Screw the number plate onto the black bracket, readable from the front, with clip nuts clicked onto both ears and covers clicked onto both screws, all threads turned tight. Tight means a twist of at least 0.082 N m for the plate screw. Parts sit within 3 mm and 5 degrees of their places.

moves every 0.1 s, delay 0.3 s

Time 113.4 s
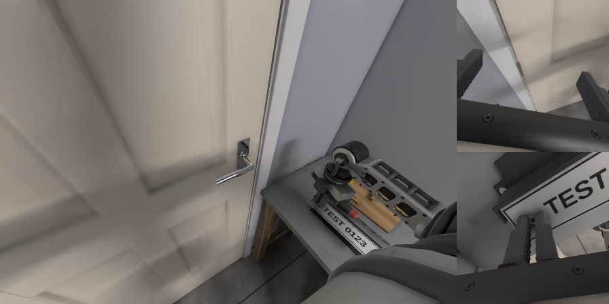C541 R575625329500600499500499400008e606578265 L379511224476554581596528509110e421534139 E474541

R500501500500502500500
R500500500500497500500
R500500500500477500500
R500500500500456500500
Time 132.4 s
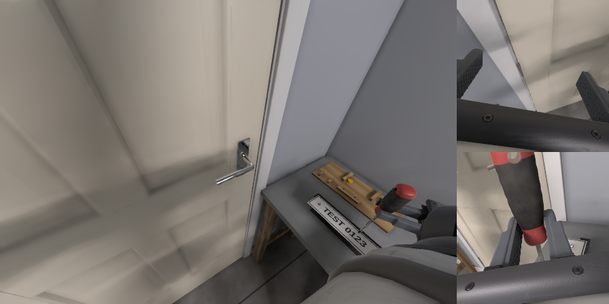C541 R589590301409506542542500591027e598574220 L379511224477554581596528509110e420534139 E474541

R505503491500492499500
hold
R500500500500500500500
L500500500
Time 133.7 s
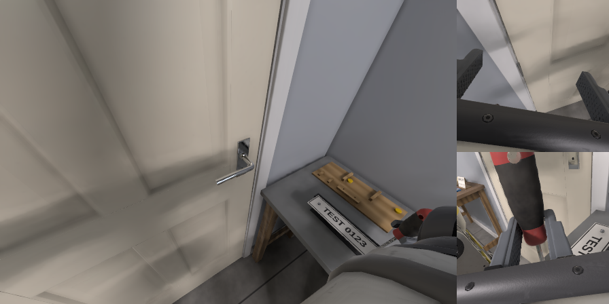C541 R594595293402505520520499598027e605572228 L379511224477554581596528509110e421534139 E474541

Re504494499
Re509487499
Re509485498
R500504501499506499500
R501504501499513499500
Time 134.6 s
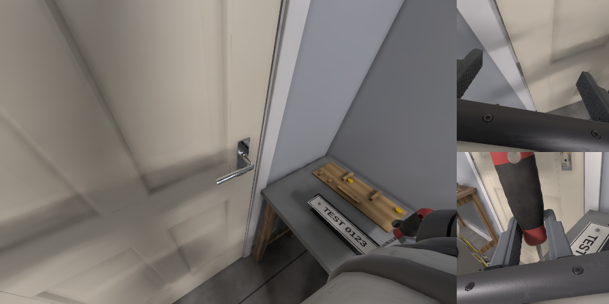C541 R594595293405505532532499595027e603567221 L379511224476554581596528509110e421534139 E474541

R501504502499519500500e469512480
R501504501499519500500e470507480
R502504501499518500500e471504481
R502504502498518500500
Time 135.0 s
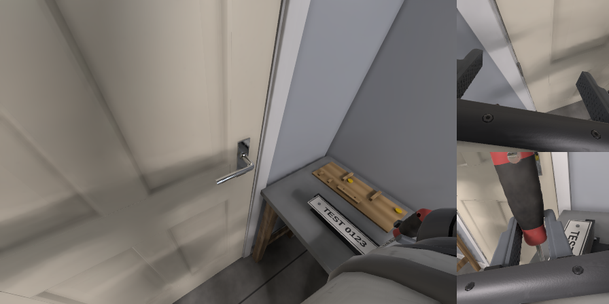C541 R594595294417505556556499583027e591573212 L379511224476554581596528509110e421534139 E474541

R502504502498518500500
R502504501498518500500
R502504501499519501500
R502504501499519501500
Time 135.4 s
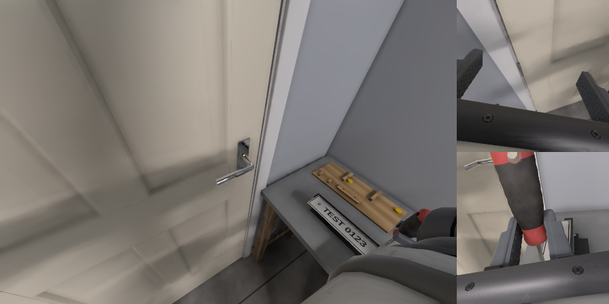C541 R595595295435505576576499565027e579575204 L379511224476554581596528509110e421534139 E474541

R502504501498518501500e470497487
R502504501498518501500e473491486
R502504500499519501500e474489486
R502504500499519501500e474489488
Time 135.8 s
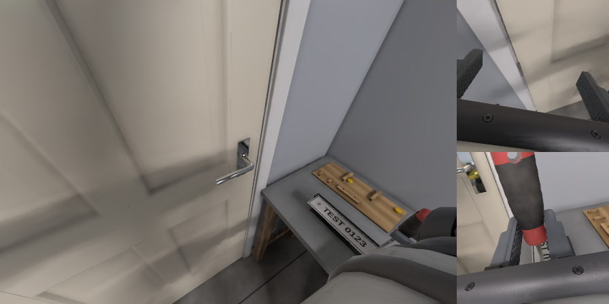C541 R595595295457505590590499543027e566575199 L379511224476554581596528509110e421534139 E474541

R502504500498513501500e482493493
Re492496497
hold
hold
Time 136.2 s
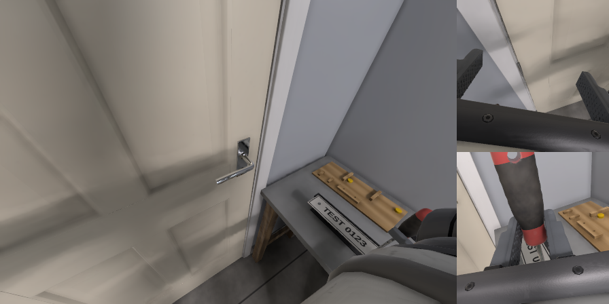C541 R596595296480504598598498520027e556571194 L379511224476554581596528509110e421534139 E474541

R501496499499501501500
R501489502497499501500
R502488511491497499500
R504494521484495497500e537484498
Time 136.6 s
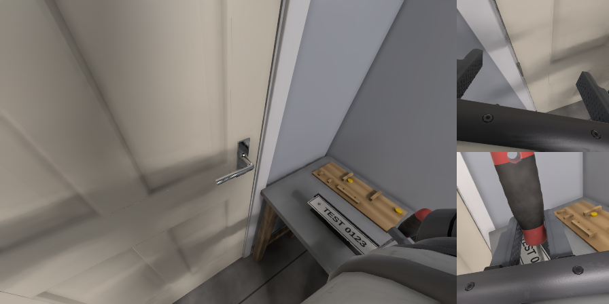C541 R596595296482505598598499519027e556571194 L379511224477554581596528509110e421534139 E474541

R507504531477494495500e554486508
R510510537471493493500e565488519
R510519536469493491500e566493531
R510528531470493490500e561497541
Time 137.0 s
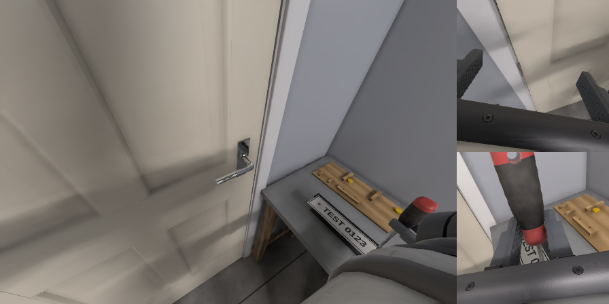C541 R597592302476523594597500524027e572565194 L379511224477554581596528509110e421534139 E474541

R509538524470493489500e551503547
R508543518470493488500e540511551
R508544515470493487500e530517556
R509543514470493486500e523519560
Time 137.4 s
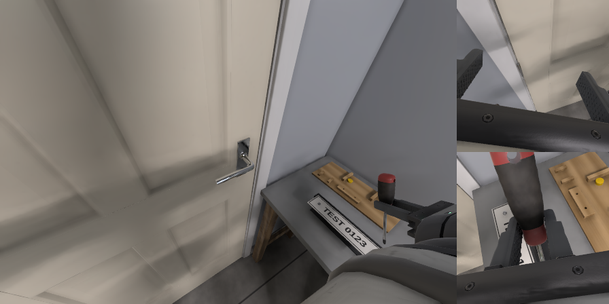C541 R601602317472564571593500536027e598563211 L379511224477554581596528509110e420534139 E474541

R509542513471493485500e517517563
R508539512473493485500e516506562
R507532510478494487500
R507525508483495489500
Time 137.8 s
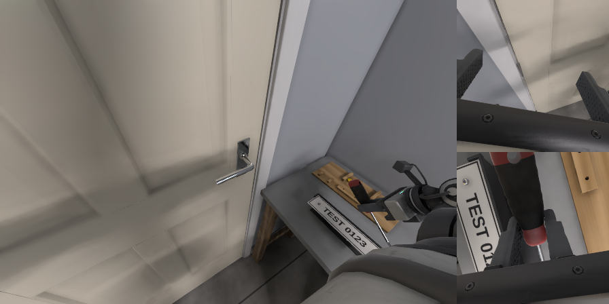C541 R604621324482593533589501546027e609571237 L379511224477554581596528509110e420534139 E474541

R504519505490497494500
R502515502496499498500
R500514500
R499512500501499500515
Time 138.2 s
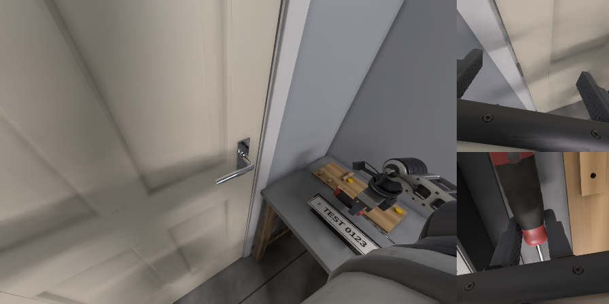C541 R607635328499600502585500553027e613569257 L379511224477554581596528509110e420534138 E474541

R499508500
R500503500500500500500
hold
hold
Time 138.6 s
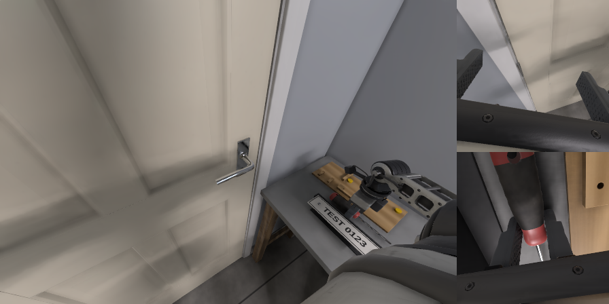C541 R607640328500600500584500554042e612570258 L379511224476554581596528509110e420534139 E474541

hold
R500491500
R500481501
R502472505
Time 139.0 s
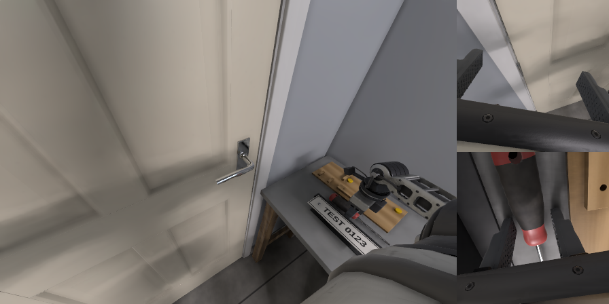C541 R607641328500600500584500554042e612570258 L379511224476554581596528509110e420534139 E474541

R505470511
R513482525500501500500
R520498539500501500490
R523505546500501500500
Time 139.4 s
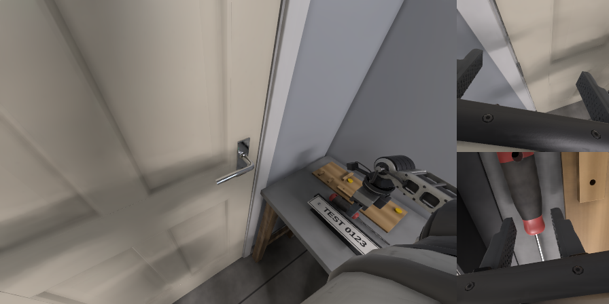C541 R608632330500600500584500554042e614566259 L379511224476554581596528509110e421534139 E474541

R524506545e492493548
R521504539e489494542
R517504532501501500500e489492537
R515503527
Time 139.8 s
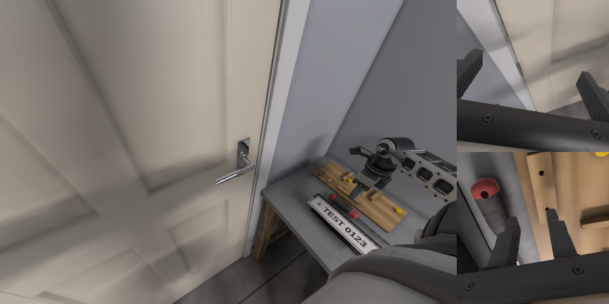C541 R616630346500600500585500553032e613563278 L379511224476554581596528509110e420534138 E474541

R513503523501501499500
R509503518
R504501510
R501500503
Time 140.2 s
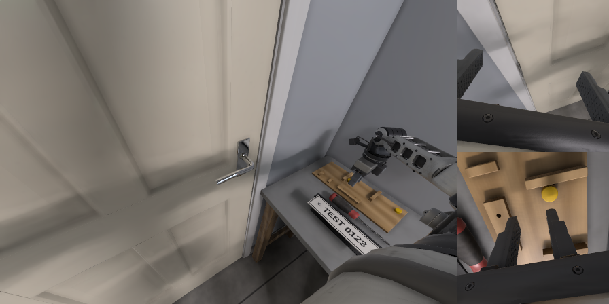C541 R624632360500600500585500552032e607561293 L379511224477554581596528509110e420534139 E474541

hold
R500500500500500500500
hold
hold
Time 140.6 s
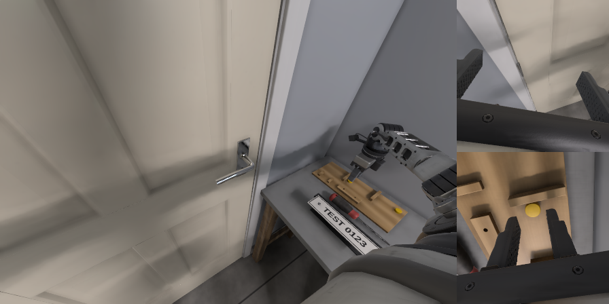C541 R625632363500600500586500552032e604562296 L379511224476554581596528509110e421534139 E474541

R500507500
R500513501
R500516501
R500513501
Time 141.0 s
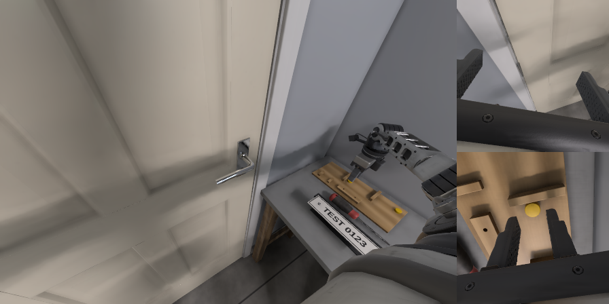C541 R625633363500600500586500552032e604562296 L379511224476554581596528509110e421534139 E474541

R500508500
hold
hold
R500500500500500500468
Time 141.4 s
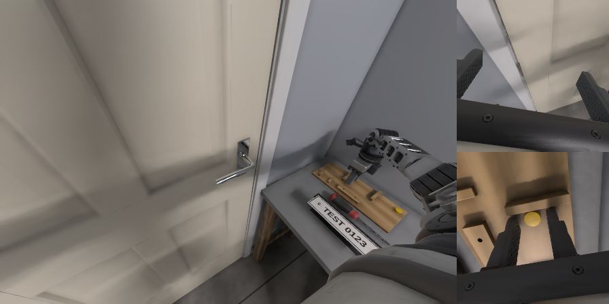C541 R625639364500600500586500552032e601564298 L379511224476554581596528509110e421534139 E474541

hold
hold
hold
hold
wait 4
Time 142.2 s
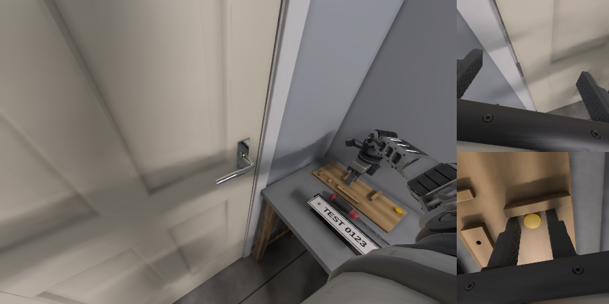C541 R625639364500600500586500552018e601564298 L379511224476554581596528509110e421534139 E474541

hold
R499492500
R498483499
R491480492500501500500
R481482484e522492473
R474481479499501500500e519496468
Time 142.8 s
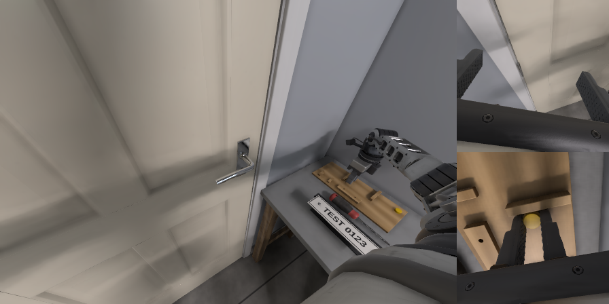C541 R625635363500600500586499552018e603563297 L379511224476554581596528509110e421534138 E474541

R469477475499502500500e517497468
R466477472500502501500e515496468
R464479471500502501500e511498471
R463484470
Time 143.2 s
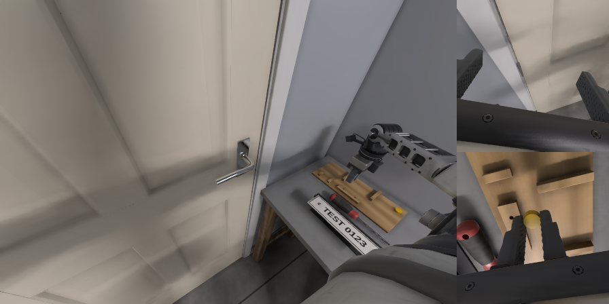C541 R615626355501600500587499550018e612560284 L379511224476554581596528509110e420534139 E474541

R463490469499502500500
R463497468
R462504468500502501500
R463508470500502501500
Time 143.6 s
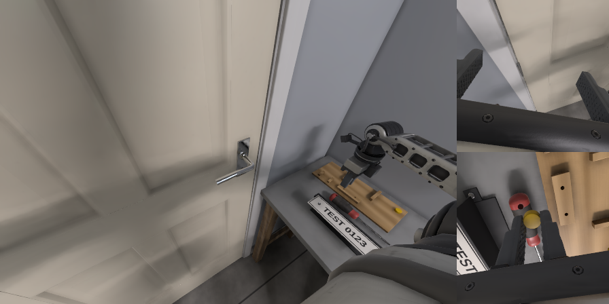C541 R599619342501600500588499548018e615561272 L379511224476554581596528509110e420534139 E474541

R466509473499502501500
R472508477
R479506483500501500500
R488504491
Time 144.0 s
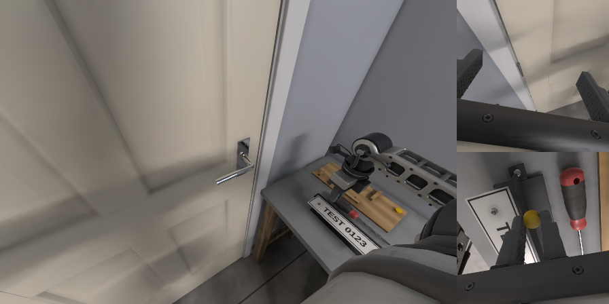C541 R583621329500600500589500545018e615565264 L379511224476554581596528509110e420534139 E474541

R495502497
hold
hold
R501500500
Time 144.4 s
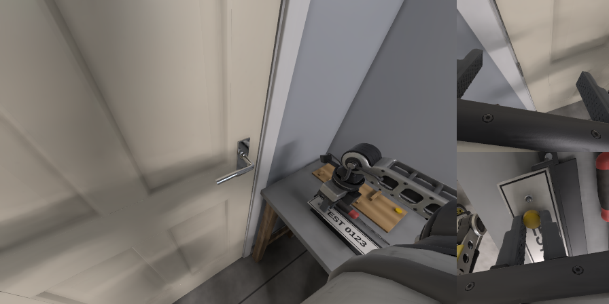C541 R577623324500600500590500544018e614567262 L379511224476554581596528509110e420534139 E474541

hold
R499500503
R496501509
R495502511
R497504509
R498505506
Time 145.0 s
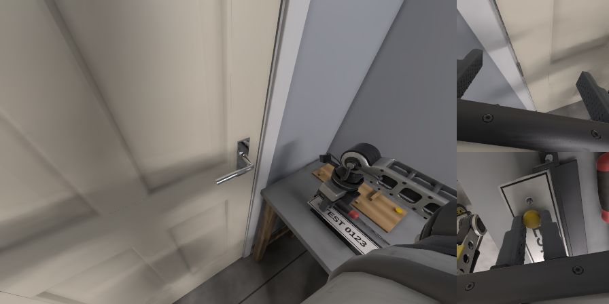C541 R576623326500600500589500545018e614567264 L379511224476554581596528509110e420534139 E474541

R499505503
R500505500
hold
R500503499
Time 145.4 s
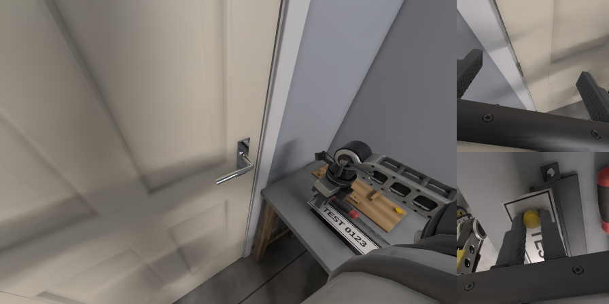C541 R575625328500600500589500545018e614567267 L379511224476554581596528509110e420534139 E474541

hold
R500503499500500500510
R500502499499500500507
R500500500
R501499501500500500500
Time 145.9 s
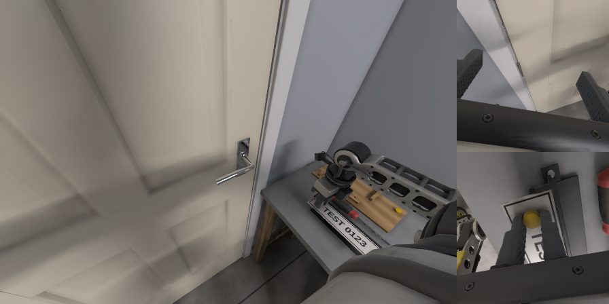C541 R575625328500600501589499545028e614567267 L379511224477554581596528509110e421534139 E474541

hold
R500497500
R499494500
R499492501
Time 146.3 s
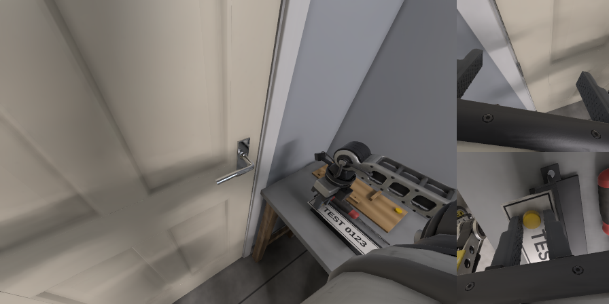C541 R576625328500600500589500545025e613567267 L379511224476554581596528509110e420534139 E474541

R499491502
R499493502
hold
hold
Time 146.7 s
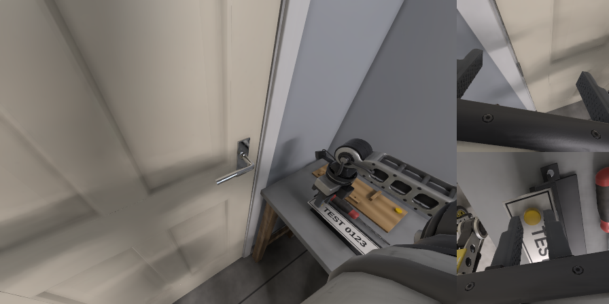C541 R575622329500600500590500545025e614566268 L379511224476554581596528509110e420534139 E474541

R500500501500500500483
hold
hold
hold
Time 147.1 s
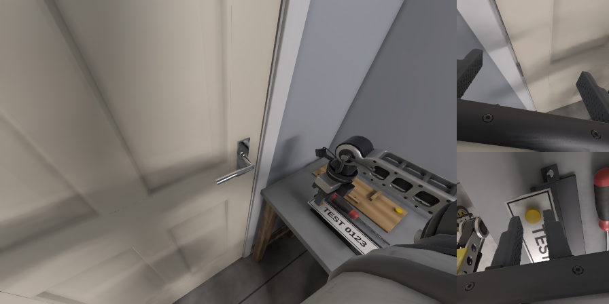C541 R575621329500600500590500545013e614566268 L379511224476554581596528509110e420534139 E474541

R500502499
R500507499
R500512500
R500515501
R500520500
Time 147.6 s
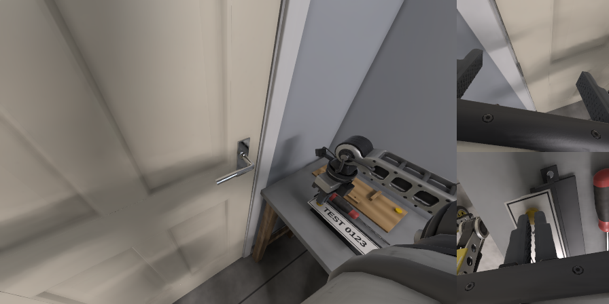C541 R575622329500600500590500545006e614566268 L379511224476554581596528509110e420534139 E474541

R500520500
R500520501
hold
hold
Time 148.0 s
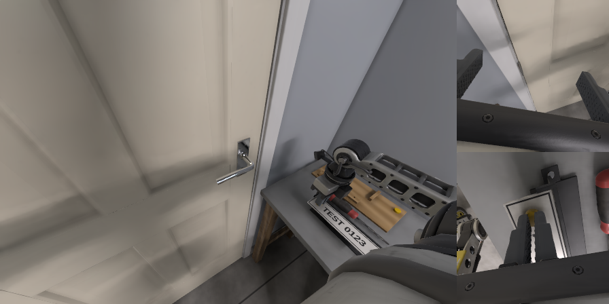C541 R575624330501600501589499545006e614566270 L379511224477554581596528509110e421534140 E474541

R500510501
R502501501500501502526
R514491502504502503500
R528481502508503504500
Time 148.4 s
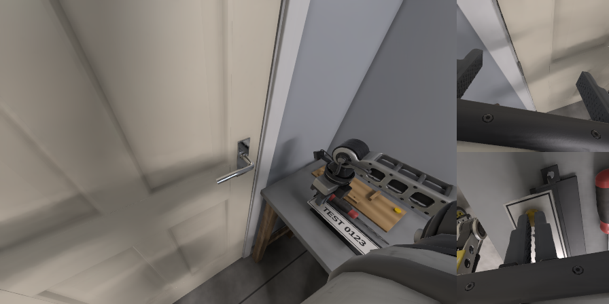C541 R575624330501600500589499545006e614566270 L379511224476554581596528509110e421534139 E474541

R539477500511504505500
R546481501513505506500
R551485502514506506500
R552489502514506505500
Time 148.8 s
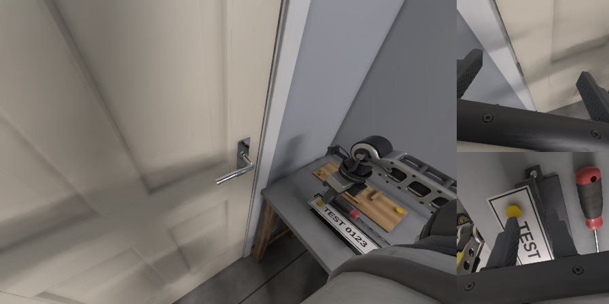C541 R586617330495599510591500541032e614567257 L379511224476554581596528509110e420533139 E474541

R552495502514506504500
R552502502514506504500
R551511502514506504500
R549518502514506503500
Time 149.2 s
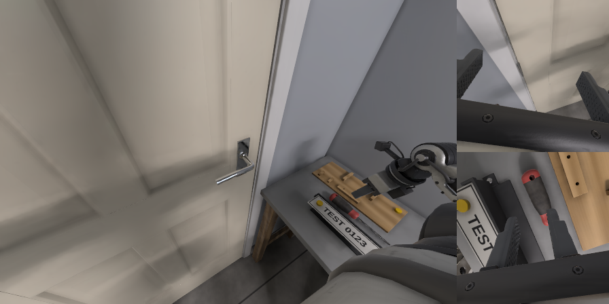C541 R608612331489594531595500533032e611570242 L379511224476554581596528509110e420534139 E474541

R547523502514506503500e486518499
R545525502515505503500
R542526502514505503500
R539524502513505502500
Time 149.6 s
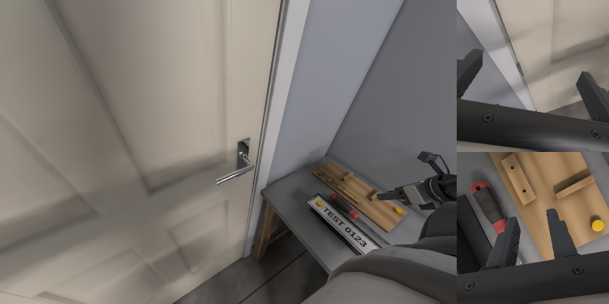C541 R630619332487585551597500524032e605576239 L379511224477554581596528509110e420534139 E474541

R530519502510504501500
R521513502507503500500
R510506502
R503502501501500500500
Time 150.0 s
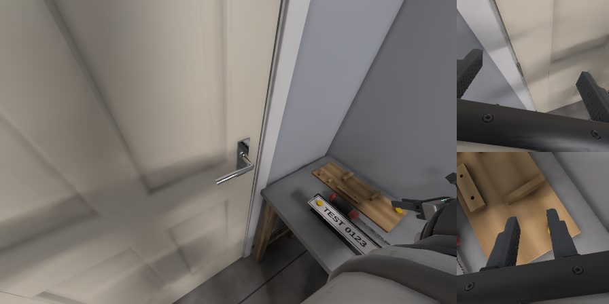C541 R647629332488573567599501517032e602581244 L379511224477554581596528509110e420534139 E474541

hold
hold
R500506500
R500513500
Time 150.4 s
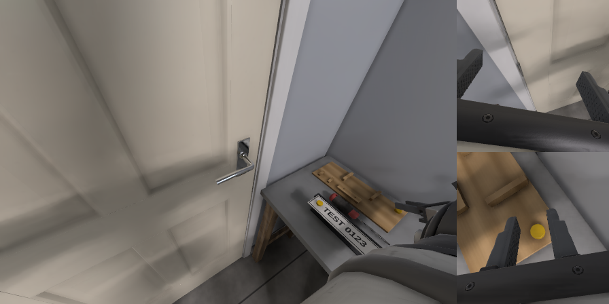C541 R650631332489571570599500516032e602582246 L379511224476554581596528509110e420534139 E474541

R500515500
R500513500
R500508500
hold
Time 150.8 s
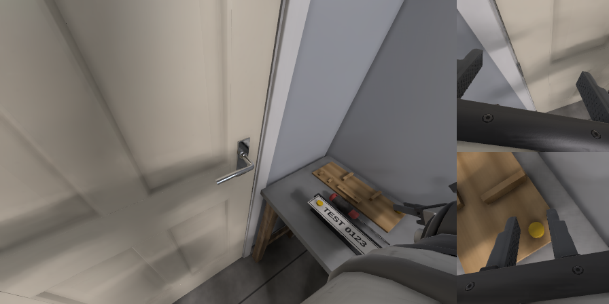C541 R650635332489571570599500516032e602583248 L379511224476554581596528509110e420534139 E474541

hold
R500500500500500500468
hold
hold
